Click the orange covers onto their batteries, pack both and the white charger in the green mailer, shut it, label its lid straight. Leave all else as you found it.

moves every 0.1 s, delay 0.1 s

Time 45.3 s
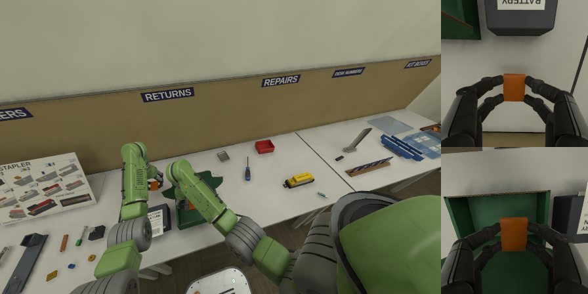C545 R466675328500600500404500473039t519472646i518527645m482526645r482471646e522627277 L415675352500600500404500472032t518523645i518476645m482476646r482523645e437627279

hold
hold
hold
R501510499
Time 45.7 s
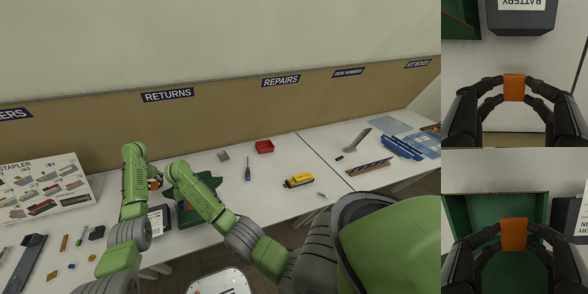C545 R465675328500600500404500471039t519472646i518527645m482526645r482471646e522627277 L415675352500600500404500472032t518523645i518476645m482476646r482523645e437627279

R501521499501499500500
R501530499
R501534499500499500500
R501531499
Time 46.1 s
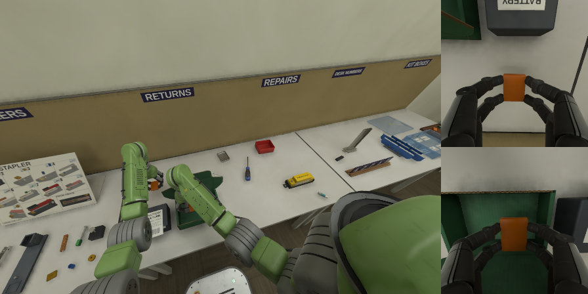C545 R465683328500600500404500470039t519472646i518527645m482526645r482471646e522630277 L415675352500600500404500472032t518523645i518476645m482476646r482523645e437627279

R501524499
R501517499
R501512499t500515496i500477492m500477492r500523493 Li500532487r500467485
R501506499t500505499i500492498m500492498r500508499
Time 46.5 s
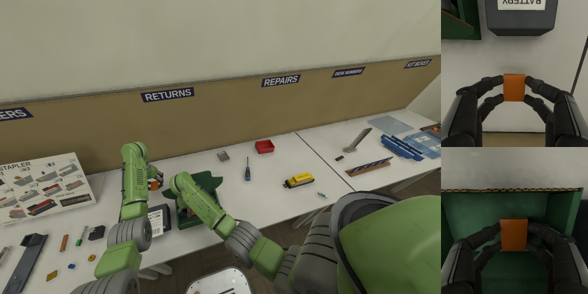C545 R465694328501600500405501470039t519472646i518527645m482526645r482471646e523634276 L415675352500600500404500472032t518523645i518476645m482476646r482523645e437627279

R501502499t500499500i500501500m500501500r500499500
Rr500499500
Rt500499500i500502500m500502500r500499500
Rt500499500i500502500m500502500r500499500
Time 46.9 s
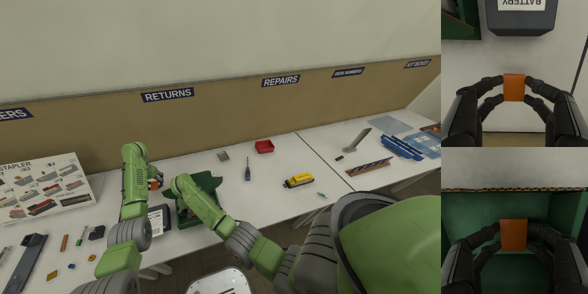C545 R465696328500600500405500470043t519470646i518529645m482528646r482469646e523635276 L415675352500600500404500472032t518523645i518476645m482476646r482523645e437627279

Rt500499500r500499500
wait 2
Rt500499500i500501500m500502500
Ri500502501m500503501
Rt500499500
Rt500499500i500502501r500499500
R501497500m500501500
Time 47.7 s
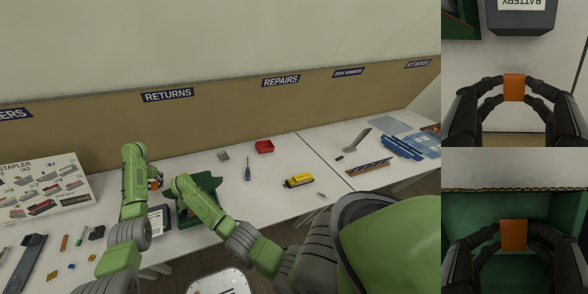C545 R465697328500600500405500470048t519468646i518532646m482532646r482468646e523635276 L415675352500600500404500472032t518523645i518476645m482476646r482523645e437627279

R501488499e499493501 Le500500501
R501476499
R501462499
R505455500500499500500t500497500i500503500m500503500r500497500
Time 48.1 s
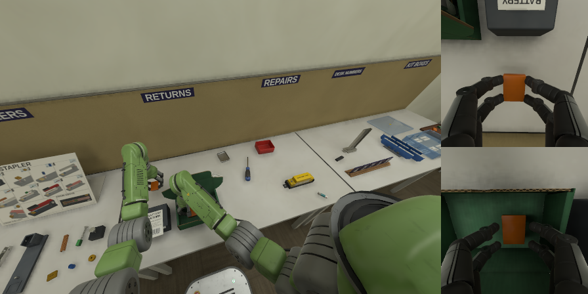C545 R465690328500600500405500470049t519467646i518533647m482533646r482467646e523633276 L415676352500600500404500472032t518523645i518476645m482476646r482523645e437628279

R520461505500496500500t500491500i500509500m500509500r500491500
R537473509500493500500t500489500i500511500m500511500r500489500
R548483512500491499500i500509500m500509500
R553488513500491499500
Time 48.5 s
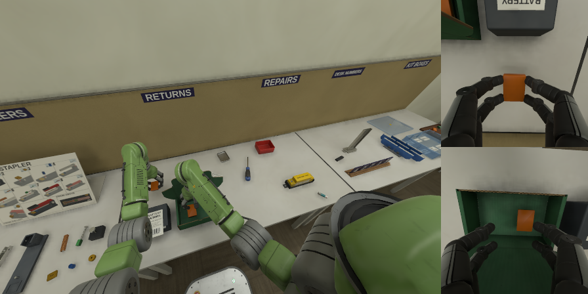C545 R473676330499600501406499465064t519460646i518540647m482539646r482460646e527628275 L416676352500600500404500472032t518523645i518476645m482476646r482523645e438628279

R554491513499490499500e521491493 Le500500501
R553492513499490499500e519490494 Le500501501
R553492514500490499500
R552493516500490499500
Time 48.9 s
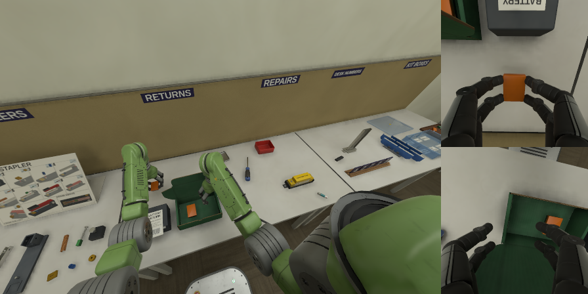C545 R494672336499600500413499452072t519456646i518544647m482544646r482456646e536626272 L415676352500600500404500472032t518523645i518476645m482476646r482523645e437628279

R550494520500489499500
R547497526500488499500
R540500535501488499500
R531503543501488499500
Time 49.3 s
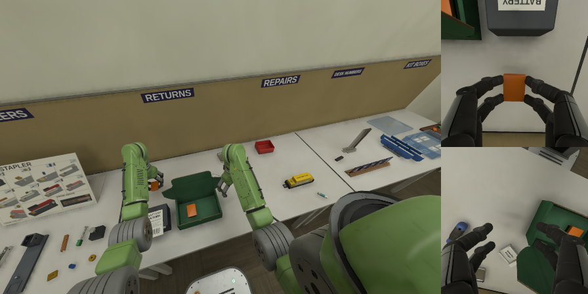C545 R517670347499600500423499436072t519456646i518544647m482544646r482456646e541623274 L415676352500600500404500472032t518523645i518476645m482476646r482523645e437628280

R519506548500488499500
R508509551501489499500
R495511550501488499500
R482512545501487500500
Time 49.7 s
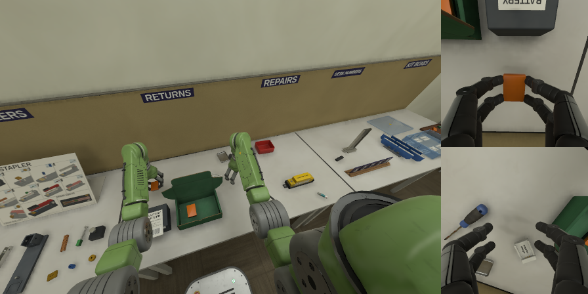C545 R524672365500600499433499425072t519456646i518544647m482544646r482456646e540620290 L415676352500600500404500472032t518523645i518476645m482476646r482523645e437628279

R467512534502487500500
R456511523502486500500
R451508511502487500500
R453506502502489501500
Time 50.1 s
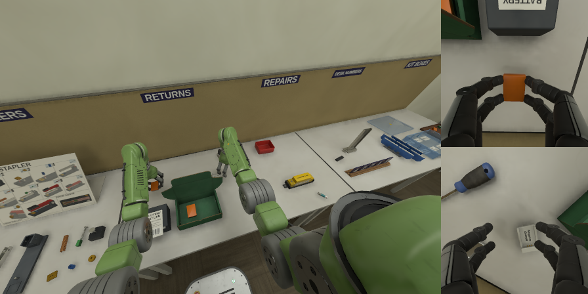C545 R509678381501600499452500412072t519456646i518544647m482544646r482456646e533616306 L415676351500600500404500472032t518523645i518476645m482476646r482523645e437628279

R463505498501492501500
R476503497501495500500
R487501497
R494500498500499501500
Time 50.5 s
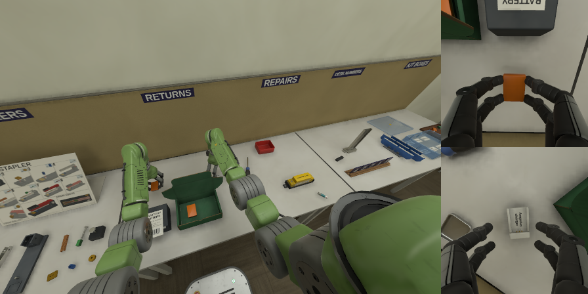C545 R496680381501600500461500408072t519456646i518544647m482544646r482456646e526614309 L416676352500600500404500472032t518523645i518476645m482476646r482523645e437628279

R498499499
hold
hold
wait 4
R501508497501499500500
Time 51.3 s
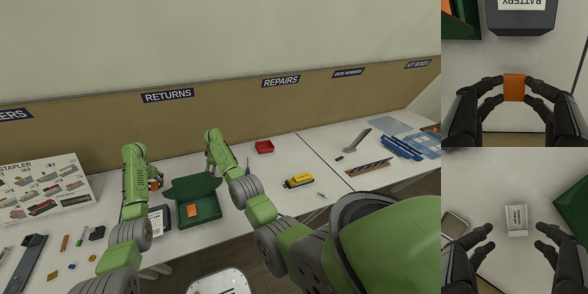C545 R494680381500600500461500408072t519456646i518544647m482544646r482456646e525614309 L415676352500600500404500472032t518523645i518476645m482476646r482523645e437628279

R501517495501498500500
R501525493500497500500
R502529493500497500500
R502526495500498500500
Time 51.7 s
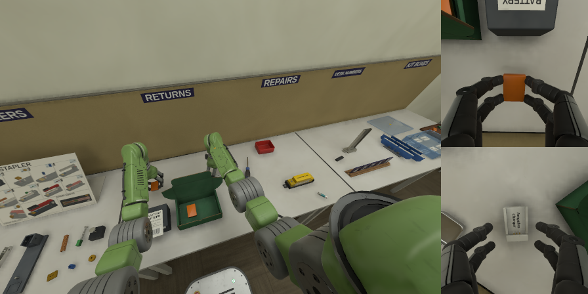C545 R495687379500600500464500407072t519456646i518544647m482544646r482456646e525617308 L415676352500600500404500472032t518523645i518476645m482476646r482523645e437628279

R501520497
R500514499
R500511499
R501506498
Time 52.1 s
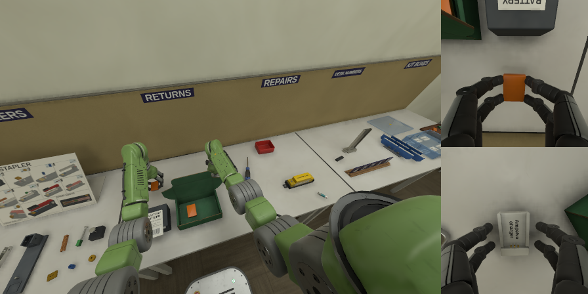C545 R495697378500600500466500406072t519456646i518544647m482544646r482456646e525620308 L415676352500600500404500472032t518523645i518476645m482476646r482523645e437628279

hold
hold
Rt500503500i500497500m500497500r500503500
R500499499t500509500i500492500m500491500r500509500
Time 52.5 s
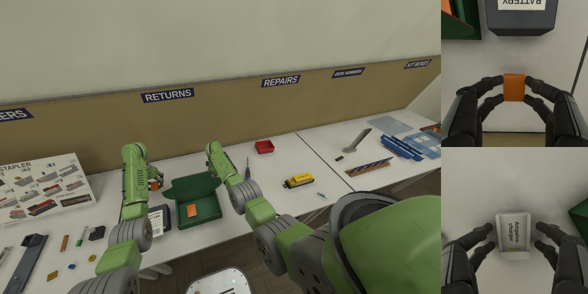C545 R495698378500600500466500406072t519456646i518544647m482544646r482456646e525621308 L415676352500600500404500472032t518523645i518476645m482476646r482523645e437628279

Rt500508500m500492500r500507500
Rt500509499i500487499m500487499r500513499
Rt500501500i500498500m500499500r500501500
Rt500503500i500496500m500500501r500504500
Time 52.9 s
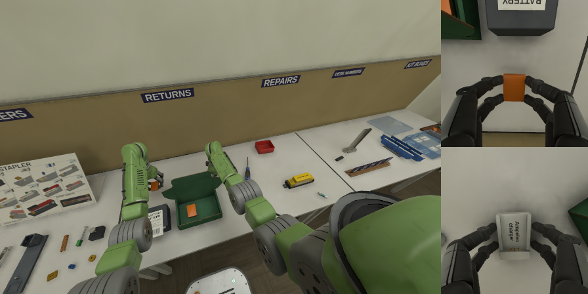C545 R495699378500600500466500406055t519465646i518536647m482535646r482464646e525620308 L415676352500600500404500472032t518523645i518476645m482476646r482523645e437628279

Rt500512498i500483497m500483497r500517497
Rt500524494i500466489m500466489r500534490
Rt500530490i500457482m500457482r500542483
Rt500525492i500463486m500463486r500536487
Rt500521494i500469490m500470490r500530490
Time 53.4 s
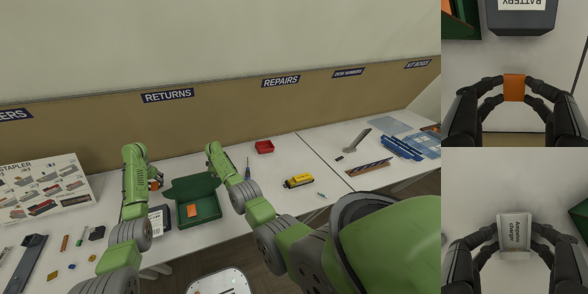C545 R495699378500600500466500406050t519467646i518533646m482533646r482467646e525621308 L415676352500600500404500472032t518523645i518476645m482476646r482523645e437628279

Rt500518496i500474493m500474493r500526493
Rt500515496i500477494m500477494r500523494
R501497499t500513497i500480495m500480495r500520495
R501487499i500481495m500481495r500519495
R501475499t500513497m500481496
R504462498r500520495
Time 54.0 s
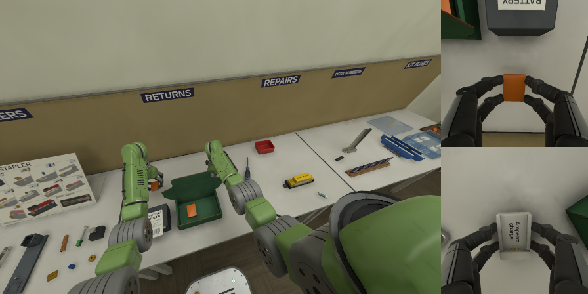C545 R495695378500600500466500406051t519467646i518533646m482533646r482467646e525620307 L415676351500600500404500472032t518523645i518476645m482476646r482523645e437628279

R510455497500501500500t500514497i500480495m500480495
R527463495500506500500
R543477492499512500500
R552488488499514500500
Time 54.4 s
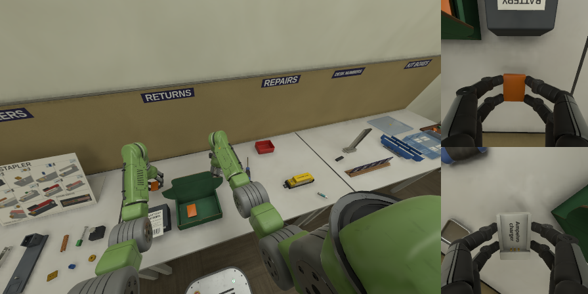C545 R503679377500600501460501408051t519467646i518533646m482533646r482467646e529618304 L416676352500600500404500472032t518523645i518476645m482476646r482523645e438628279

R552492484499515500500 Lt500479492i500531487m500531487r500467484
R545493473499516499500
R535491461499517499500
R521489451500517499500
